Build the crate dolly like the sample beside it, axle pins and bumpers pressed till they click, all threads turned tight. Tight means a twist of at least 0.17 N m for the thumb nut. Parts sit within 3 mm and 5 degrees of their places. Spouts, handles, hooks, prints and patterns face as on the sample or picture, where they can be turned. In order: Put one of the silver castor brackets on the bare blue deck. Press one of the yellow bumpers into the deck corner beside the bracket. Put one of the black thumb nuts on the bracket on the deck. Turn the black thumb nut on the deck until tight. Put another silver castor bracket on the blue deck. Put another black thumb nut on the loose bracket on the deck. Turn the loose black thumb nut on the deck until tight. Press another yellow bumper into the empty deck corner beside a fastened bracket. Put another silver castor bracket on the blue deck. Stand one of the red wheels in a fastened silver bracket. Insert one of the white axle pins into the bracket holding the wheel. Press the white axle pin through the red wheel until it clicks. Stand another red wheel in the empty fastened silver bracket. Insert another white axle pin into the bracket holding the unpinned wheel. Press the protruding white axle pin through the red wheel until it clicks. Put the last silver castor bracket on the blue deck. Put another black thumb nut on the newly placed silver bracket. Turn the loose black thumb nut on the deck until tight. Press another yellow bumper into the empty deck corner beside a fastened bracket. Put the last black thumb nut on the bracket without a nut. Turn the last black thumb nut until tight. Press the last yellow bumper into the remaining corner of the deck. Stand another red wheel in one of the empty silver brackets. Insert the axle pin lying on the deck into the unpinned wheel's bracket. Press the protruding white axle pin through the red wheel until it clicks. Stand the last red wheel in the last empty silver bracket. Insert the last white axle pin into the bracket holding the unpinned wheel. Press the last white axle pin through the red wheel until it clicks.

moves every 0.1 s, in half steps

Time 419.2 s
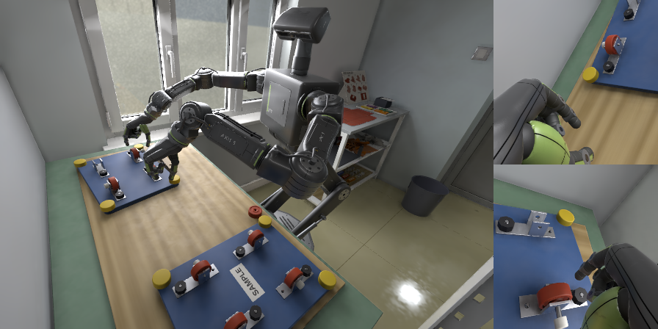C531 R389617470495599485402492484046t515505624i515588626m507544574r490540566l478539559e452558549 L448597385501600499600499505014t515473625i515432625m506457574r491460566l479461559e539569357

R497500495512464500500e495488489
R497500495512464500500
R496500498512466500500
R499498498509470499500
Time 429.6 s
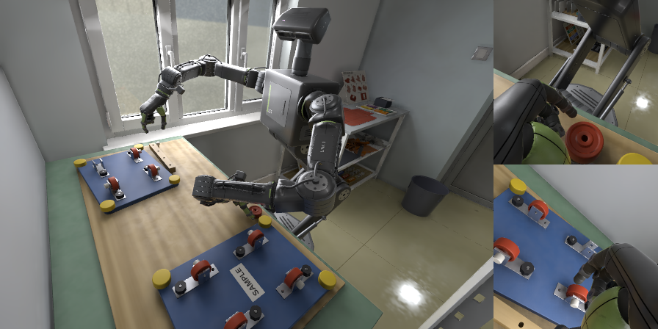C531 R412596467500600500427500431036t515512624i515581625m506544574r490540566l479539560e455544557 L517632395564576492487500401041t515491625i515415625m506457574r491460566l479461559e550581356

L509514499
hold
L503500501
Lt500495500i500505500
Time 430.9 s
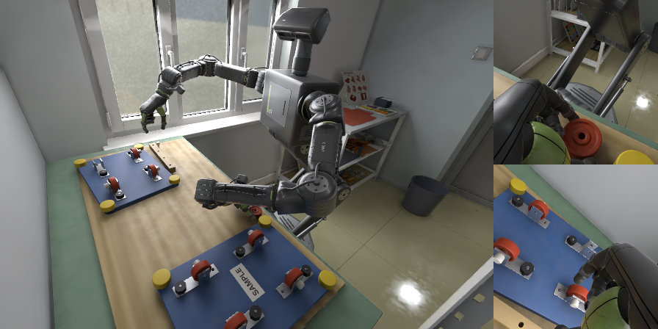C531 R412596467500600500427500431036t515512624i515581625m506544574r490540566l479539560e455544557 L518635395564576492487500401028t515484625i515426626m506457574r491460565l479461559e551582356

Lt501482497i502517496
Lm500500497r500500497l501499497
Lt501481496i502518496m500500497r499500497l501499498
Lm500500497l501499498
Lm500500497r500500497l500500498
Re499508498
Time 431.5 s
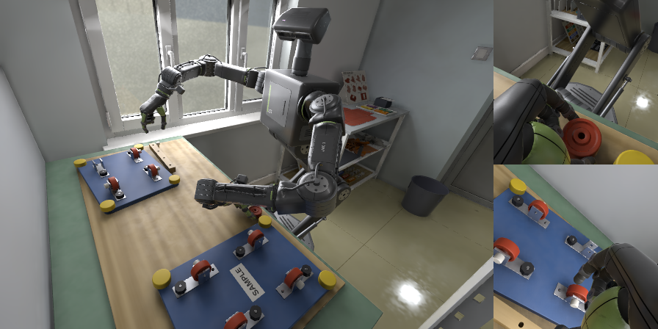C531 R412596467500600500427500431036t515512624i515581625m506544574r490540566l479539560e455544557 L518635395564576492487500401027t515483624i515427625m506456568r490460560l479460554e551582356

Re497528499 Lt502482497m500500497r500499497l500500498
Re497546502
Re496550498 Lm500500497l500499498
R501500502e498552497 Le498506501
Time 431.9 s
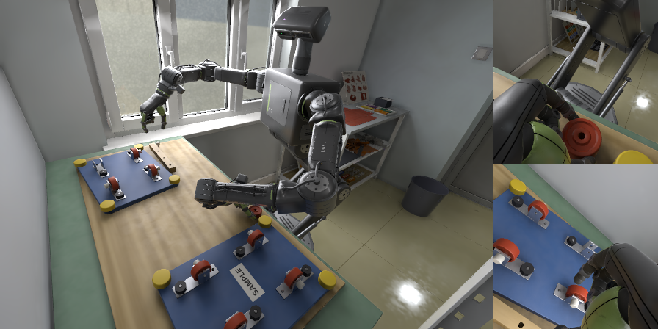C531 R412596467499600500427499431036t515512624i515581625m506544574r490540566l479539560e455552557 L518635395564576492487500401027t515483624i515427625m506456565r490459557l479459552e551581356

R503502501e500554496 Lm500499498r500499499l500499499
Re501550490 Le497494499
Re502554487
Re502552485 Lr499499499
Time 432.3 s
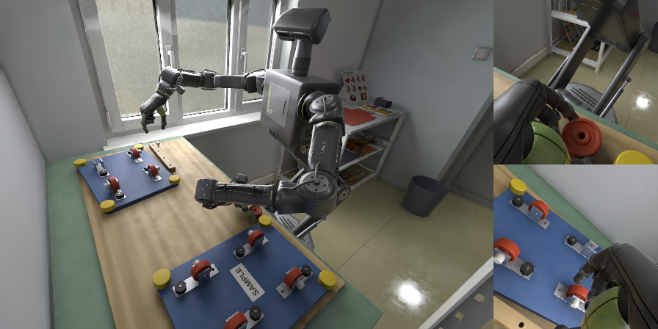C531 R412596467499600500427499431036t515512624i515581625m506544574r490540566l479539560e455563555 L518635395564576492487500401028t516483624i515427625m506455563r490458556l478459551e551581356

Re504554483
R503498501e505554478
Re507552477
Re508554471
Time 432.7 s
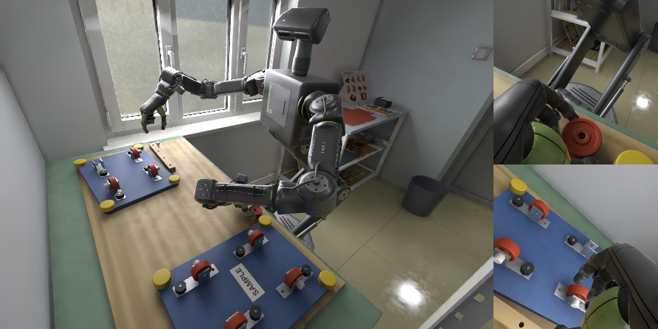C531 R412596467499600500427499432036t515512624i515581625m506544574r490540566l479539560e456575551 L518635395564576492487500401028t516483624i515427625m506455563r490458556l478458551e551581356

Re510554466
R503500501e508542471
Re505522485
hold
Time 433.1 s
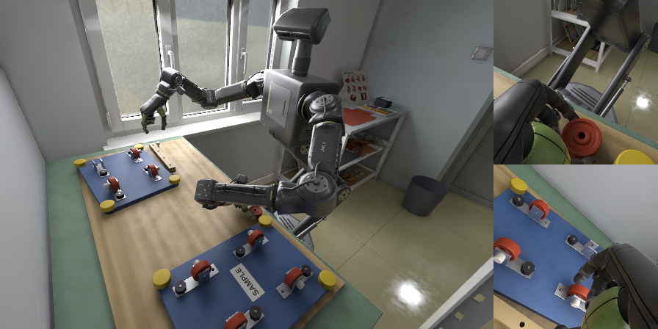C531 R412596467499600500427499432036t515512624i515581625m506544574r490540566l479539560e457584546 L518635395564576492487500401028t515483624i515427625m506455563r490458556l478458551e551582356

hold
hold
R513498506 L501488502
R527498514 L500476500
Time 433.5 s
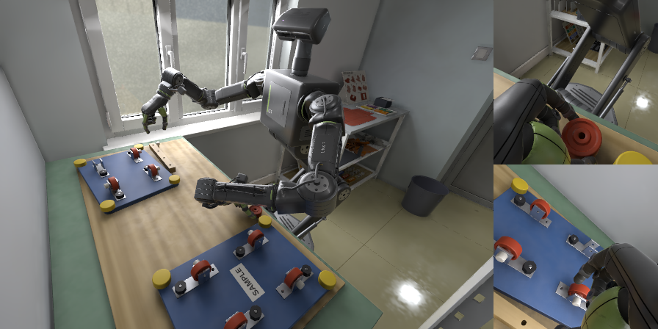C531 R414596468499600500427499432036t515512624i515581625m506544574r490540566l479539560e458584546 L518633395564576492487500401028t516483624i515427625m506455563r490458556l478458551e551581356

R543498521 L497466499499498503500
R556498527 L493460497498496504500
R570498530 L485456491495494508500
R577498535 L476458484493490511500
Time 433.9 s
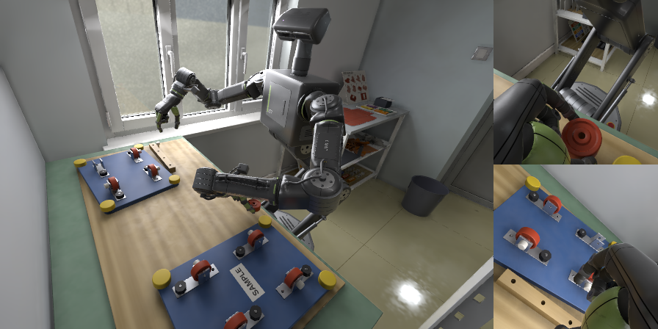C531 R427596473499600500427499432036t515512624i515581625m506544574r490540566l479539560e461586553 L516625394561579492491497400028t516483624i515427625m506455563r490458556l478458551e552578355

R580498535 L468464478489486516500
R580498535 L461468475485484518500
R571500532 L456472471485484521500
R562500528 L452476468484482524500
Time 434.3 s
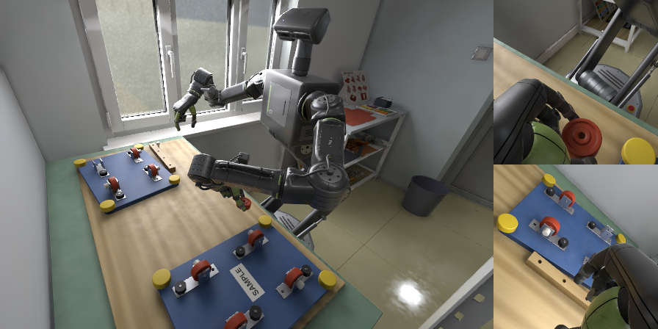C531 R443596481499600499427499432036t515512624i515581625m506544574r490540566l479539560e466587563 L506619387550586490504486401028t516483624i515427625m506455563r490458556l478458551e552573353

R548498520 L451476466482480525500
R534498514 L452476468482482525500
R520498509 L452476468484482524500e501476494
L452476468484482524500
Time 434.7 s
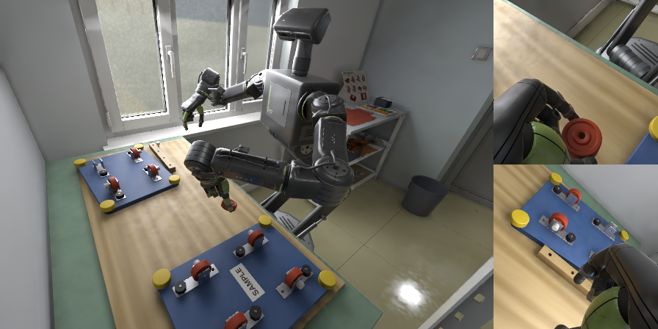C531 R449596483499600500427499432036t515512624i515581625m506544574r490540566l479539560e468587566 L495615380535592485522476405028t516483624i515427625m506455563r490458556l478458551e553569352

R501498502 L452476468482482525500
L453476470482480525500
L453476470483480527500
L454476472484482524500
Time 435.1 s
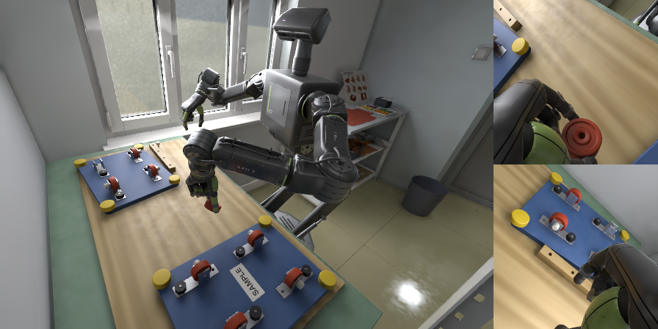C531 R449596483499600500427499432036t515512624i515581625m506544574r490540566l479539560e468587567 L483610373521595477540471413028t516483624i515427625m506455563r490458556l478458551e553566351

L459480476485486521500
L466482479488488519500
L473486483491490515500
L481488488493492511500
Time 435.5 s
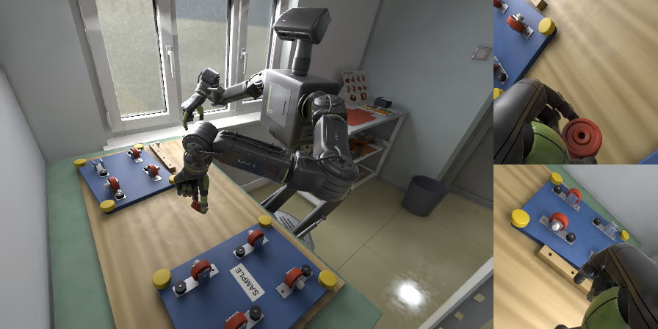C531 R449596483499600500427499432036t515512624i515581625m506544574r490540566l479539560e468587567 L476607368511595471551469420028t516483624i515427625m506455563r490458556l478458551e553564351

L491494496496496505500
L499496498
hold
hold
B500500499
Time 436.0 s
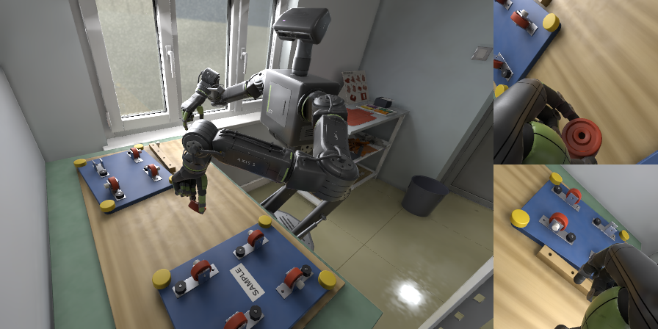C531 R449596483499600500427499432036t515512624i515581625m506544574r490540566l479539560e468587566 L475607367510595470553469421028t516483624i515427625m506455563r490458556l478458551e553564351

B501498492
B503494480
B505490465
B507486452
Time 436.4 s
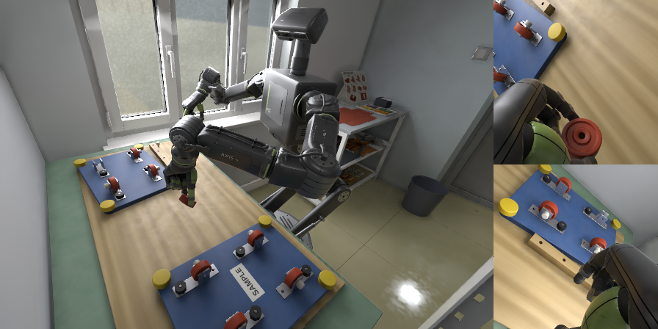C531 R447596493499600500422499437036t515512624i515581625m506544574r490540566l479539560e471587573 L464607376508595469547469417028t516483624i515427625m506455563r490458556l478458551e543564353

B509483441
B510480434
B510479429
B510479427
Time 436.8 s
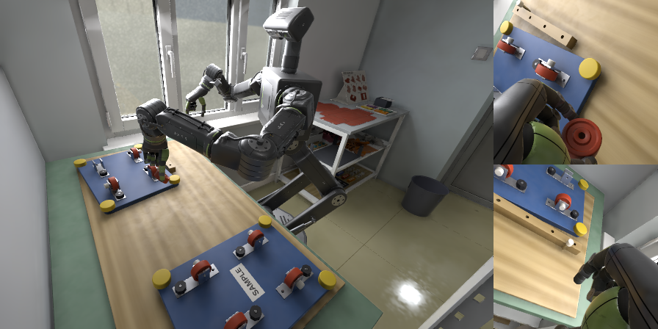C531 R444596523499600500411499455036t515512624i515581625m506544574r490540566l479539560e483587595 L437607404502595468529469409028t516483624i515427625m506455563r490458556l478458551e512564365

B510479428
B509480433
B508483441
L503498501 B507486451
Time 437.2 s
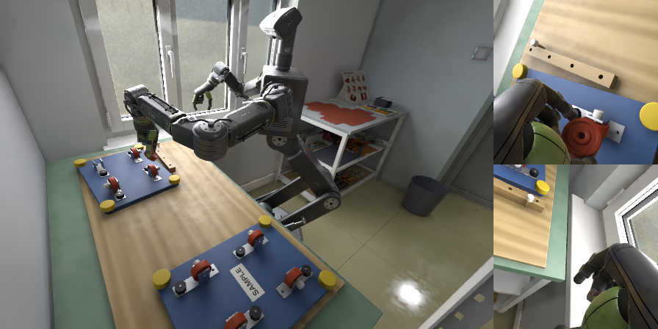C531 R448596551499600500404499473036t515512624i515581625m506544574r490540566l479539560e501587615 L418607436496595468511469406028t516483624i515427625m506455563r490458556l478458551e483564384

L503498498501500502500 B505489463
B503493478
B501498492
hold
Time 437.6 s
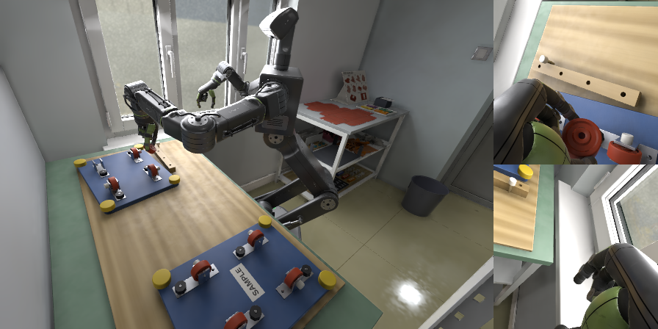C531 R450596559499600500402499478036t515512624i515581625m506544574r490540566l479539560e509587621 L414607446493595469505469405028t516483624i515427625m506455563r490458556l478458551e473564392

hold
hold
hold
hold
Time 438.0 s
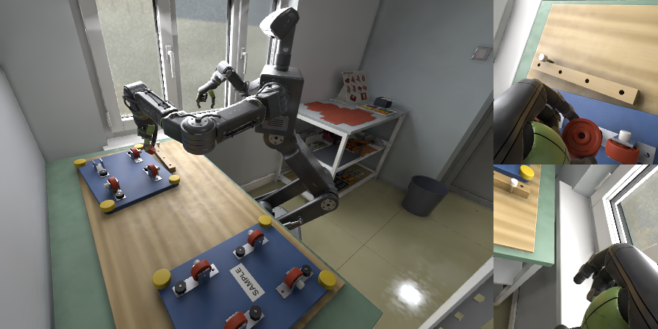C531 R450596558499600500402499478036t515512624i515581625m506544574r490540566l479539560e509587621 L414607445493595469505469405028t516483624i515427625m506455563r490458556l478458551e473564392

hold
hold
L500498500
L493498500500496504500
L481500500499494510500
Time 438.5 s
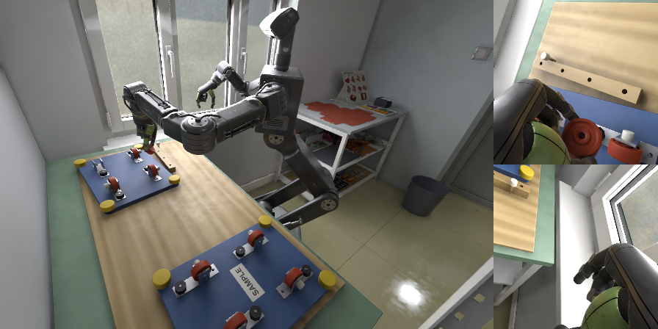C531 R450596558499600500402499478036t515512624i515581625m506544574r490540566l479539560e509587621 L412607445492595469508470405028t516483624i515427625m506455563r490458556l478458551e473564392

L470502497499490517500
L458504497499486522500
L449506496498482527500
L442506498497482530500
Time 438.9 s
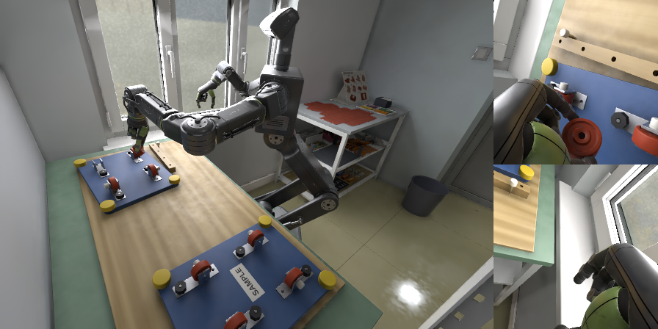C531 R450596559499600500402499478036t515512624i515581625m506544574r490540566l479539560e509587621 L402609444480592466523471407028t516483624i515427625m506455563r490458556l478458551e473565392

L440508497498480532500
L440508497498480532500
L440508497498480532500
L438508498498480534500
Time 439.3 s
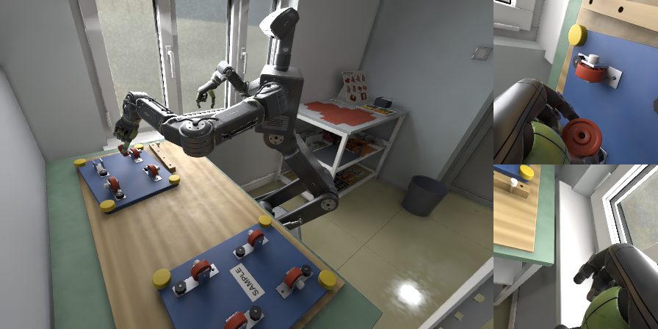C531 R450596559499600500402499478036t515512624i515581625m506544574r490540566l479539560e509587621 L387611444465585461543477413028t516483624i515427625m506455563r490458556l478458551e472568394

L438508498498480534500
L438508498498480532500
L438508498498480532500
L440510497498480532500
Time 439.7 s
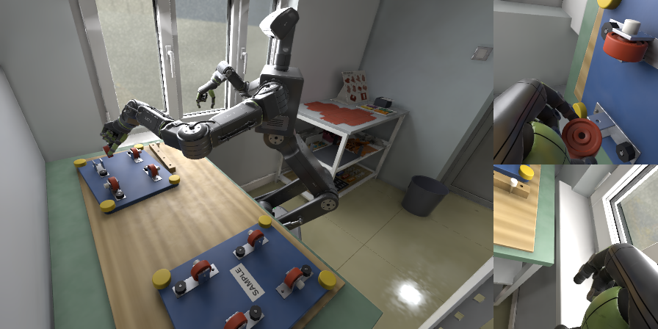C531 R450596559499600500402499478036t515512624i515581625m506544574r490540566l479539560e509587621 L373613443453574453560488421028t516483624i515427625m506455563r490458556l478458551e469573399

L447508497497482530500e484520528
L454506498497484525500e484516528
L464502499498488520500
L477504500499492514500
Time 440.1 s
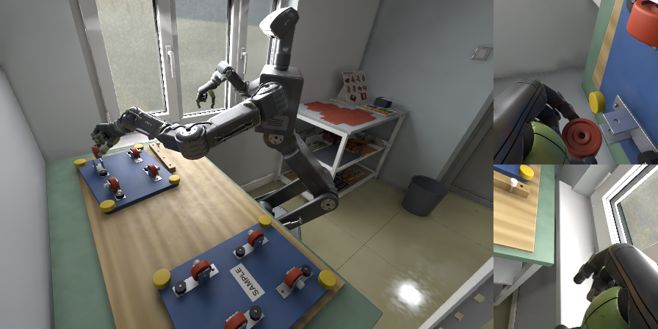C531 R450596559499600500402499478036t515512624i515581625m506544574r490540566l479539560e509587621 L363614442446565447569498428028t516483624i515427625m506455563r490458556l478458551e466576404

L488500500
hold
hold
hold
L502502499498498501500
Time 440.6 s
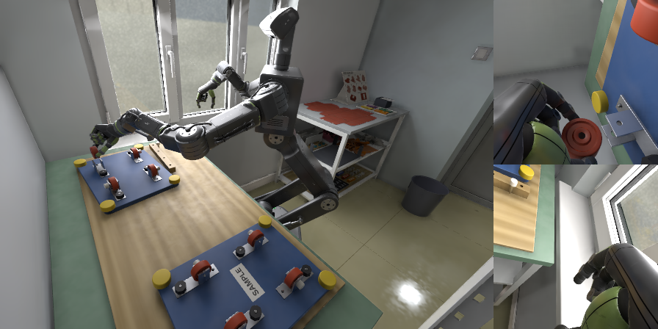C531 R450596559499600500402499478036t515512624i515581625m506544574r490540566l479539560e509587621 L362614442445564446570499428028t516483624i515427625m506455563r490458556l478458551e465578406

L502508499
L500512500499498503500
L500512500
L503512501
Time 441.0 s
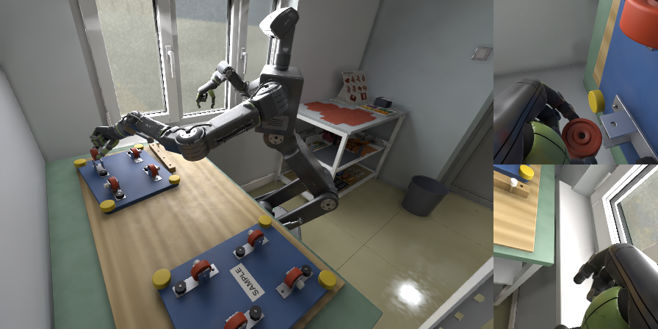C531 R450596559499600500402499478036t515512624i515581625m506544574r490540566l479539560e509587621 L362616442445563445571500429028t516483624i515427625m506455563r490458556l478458551e466579406

L503516501
L503522501
L503528501
L503530501
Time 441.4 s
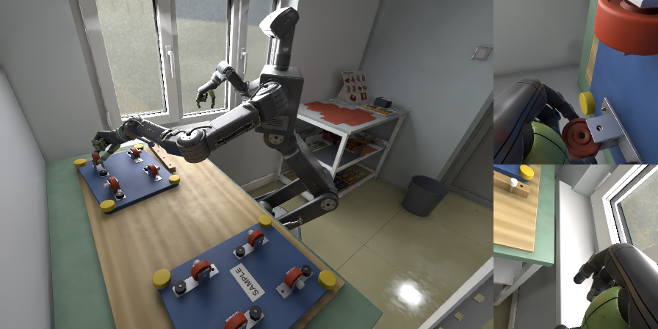C531 R450596559499600500402499478036t515512624i515581625m506544574r490540566l479539560e509587621 L362621442445563445571500429028t516483624i515427625m506455563r490458556l478458551e466582407

L502526499
L502516499
L502510499t500486498i501514497
Lt500495499i500505499
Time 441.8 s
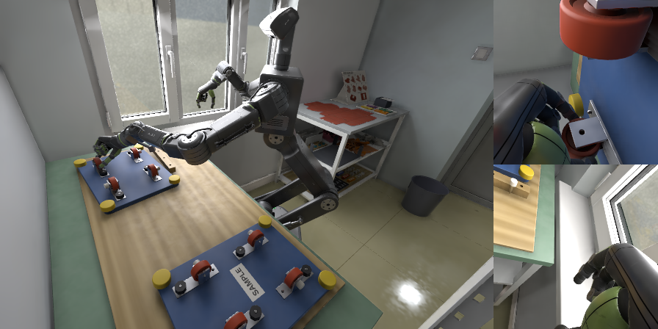C531 R450596559499600500402499478036t515512624i515581625m506544574r490540566l479539560e509587621 L362627442445563445571500429028t515484624i515427625m506455563r490458556l478458551e466584408

Lt500501500i500499500
Lt500503500i500497500
Lt500505500i500495500
Lt500506500i500492500m500501505r500500503l500501504
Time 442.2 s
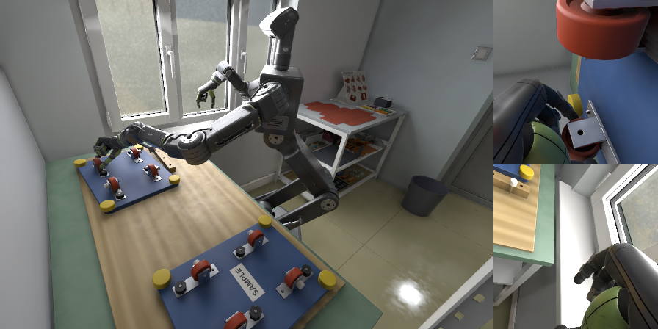C531 R450596559499600500402499478036t515512624i515581625m506544574r490540566l479539560e509587621 L362627442445563445571500429033t515487624i515423625m506455563r490458556l478458551e466584408

Lt500503500i500494500m500500506r500501504l500501503
Lt499500500i500497500m500500506r500502507l501502506
Lt500499500m500500506r500500504l501501503
Lt500499500m500501505r500500504l500500503
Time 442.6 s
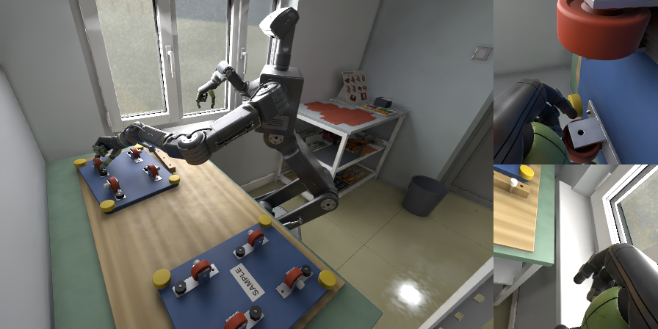C531 R450596559499600500402499478036t515512624i515581625m506544574r490540566l479539560e509587621 L362627442445563445571500429038t515489624i515418625m506456571r490459562l478461557e466584408

Ll500500502
Lr500500502
Ll501500501
L503496501r500501501l501500501
L505488504
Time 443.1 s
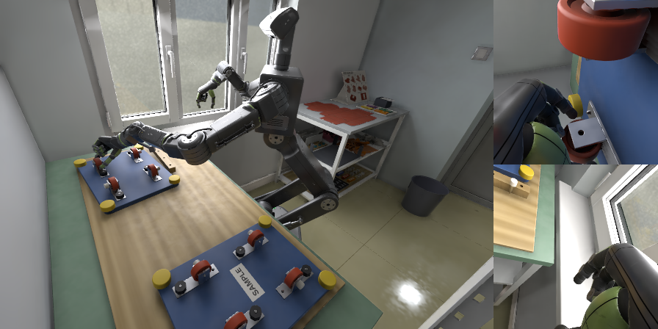C531 R450596559499600500402499478036t515512624i515581625m506544574r490540566l479539560e509587621 L362626442445563445571500429037t515489624i515418625m506457574r490459565l479461559e466584408

L509476506r500501501
L515464512
L519454519t500494500i500506500
L525448529498498501500t500488500i500512500
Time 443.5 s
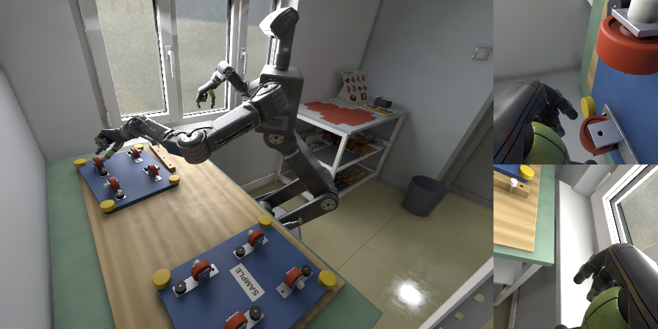C531 R450596559499600500402499478036t515512624i515581625m506544574r490540566l479539560e509587621 L365618445445563445571500430032t515486624i515421625m506457574r490460566l479461559e467582407

L532446541t500489500i500512500
L543452556498496501500t500498500i501503500
L550462566497496502500t500493499i501507499m500500499r500500498l500500499e485496518
L556476576495494503500t500497500i500502500m500500501r500500501l500501500e483502529
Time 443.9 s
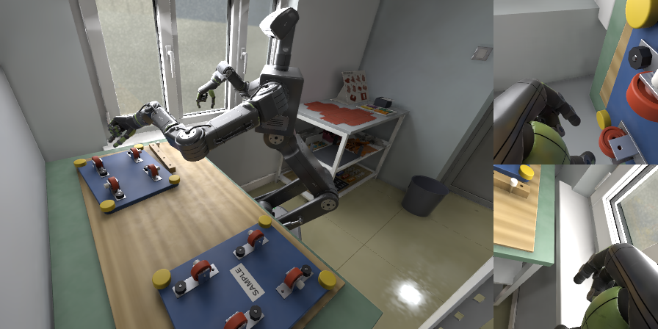C531 R450596559499600500402499478036t515512624i515581625m506544574r490540566l479539560e509587621 L374609458446561442573500431018t515477624i516431625m506457573r490460565l479461559e465580408

L560486583495494503500t500496499i500505499m500499500r501500500
L564494590495494503500t500500501i500499500m500500501r500500501l500500501
L564500590495494503500t500501500i500499500
L564500590496494505500
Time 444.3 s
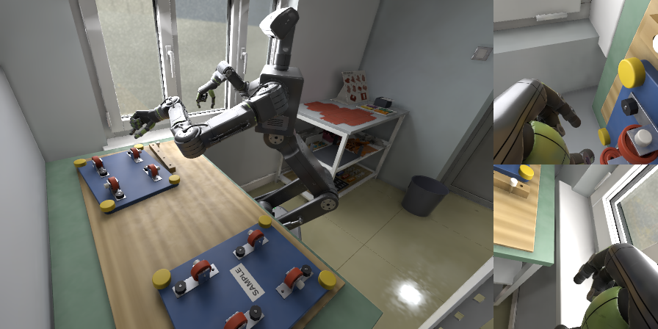C531 R450596559499600500402499478036t515512624i515581625m506544574r490540566l479539560e509587621 L388608477447557438576500435017t515476624i516431625m507457574r490460566l478461560e461584419

L563502588496494505500e482518574
L561512585497494502500e486518577
L557520578497494502500e491522578
L550528566497494502500e498524569
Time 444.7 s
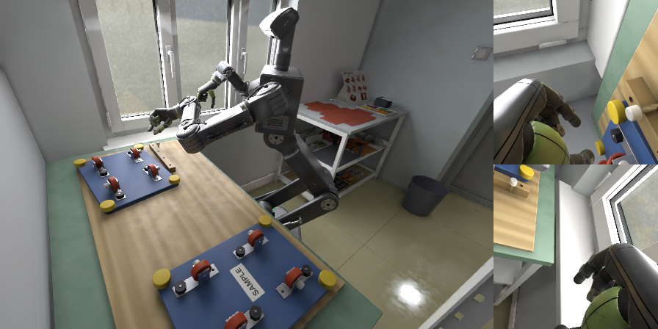C531 R450597559499600500402499478036t515512624i515581625m506544574r490540566l479539560e509587621 L401612495448554434578500438018t515476624i516431625m507457574r490460566l478461560e458589435

L540530553497496502500e503522559
L530530538e507518542
L522526524498498501500
L512514512
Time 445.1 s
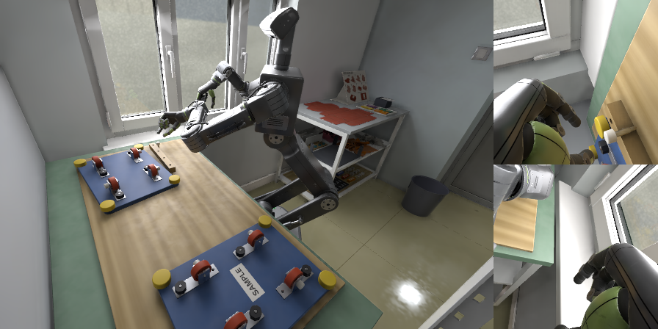C531 R450596559499600500402499478036t515512624i515581625m506544574r490540566l479539560e509587621 L406618503449552432580499440018t515476624i516431625m507457574r490460566l478461560e459593445

L504504502
hold
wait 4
L501498497
hold
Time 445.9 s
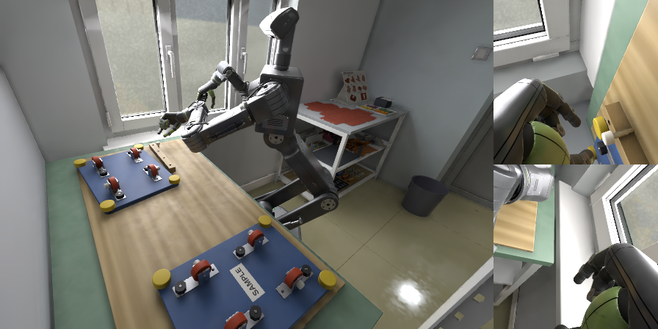C531 R450596559499600500402499478036t515512624i515581625m506544574r490540566l479539560e509587621 L406618503449553432580499440018t515476624i516431625m507457574r490460566l478461560e459593445

hold
hold
L498504492
L494512487
L492522484
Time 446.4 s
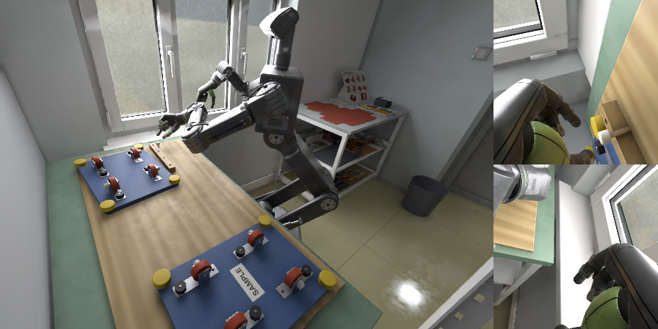C531 R450596559499600500402499478036t515512624i515581625m506544574r490540566l479539560e509587621 L405620501449552432580499440018t515476624i516431625m507457574r490460566l478461560e460594444

L491526482
L489526481
L490524483
L493520485
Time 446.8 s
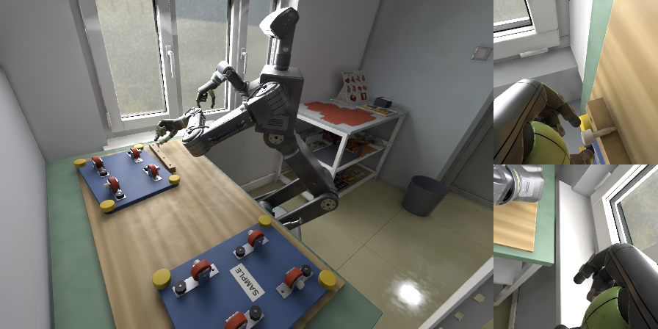C531 R450596559499600500402499478036t515512624i515581625m506544574r490540566l479539560e509587621 L403626498449553432580499440018t515476624i516431625m507457574r490460566l478461560e461596441

L496512490
L497504495
hold
hold
Lt500496500i500503500
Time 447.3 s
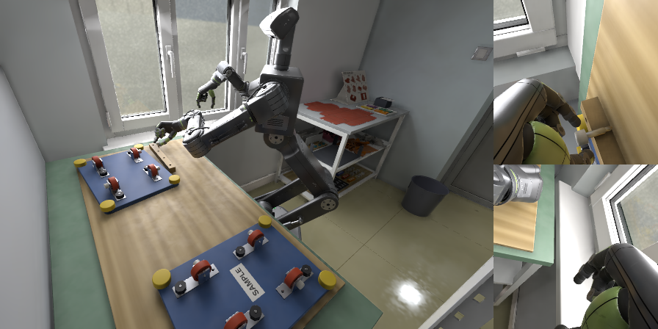C531 R450596559499600500402499478036t515512624i515581625m506544574r490540566l479539560e509587621 L402628497449553432580499440018t515476624i516431625m507457574r490460566l478461560e462596441

hold
Lt500496500i500503500
Lt500497500i500503500
Lt500497500i500503500
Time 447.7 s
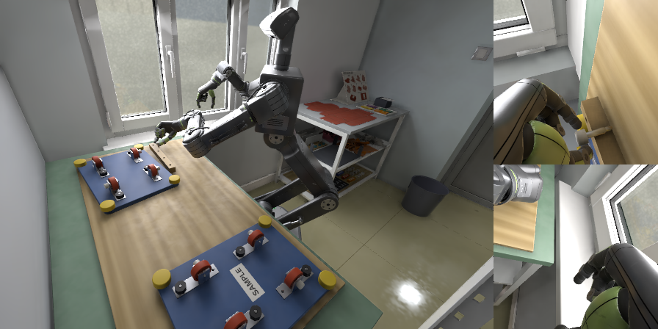C531 R450596559499600500402499478036t515512624i515581625m506544574r490540566l479539560e509587621 L402628497449553432580499440011t515471624i516435625m507457574r490460566l478461560e462596441

Lt500497500i500503500
Lt500497500i500503500
Lt500497500i500503500
Lt500497500i500504500
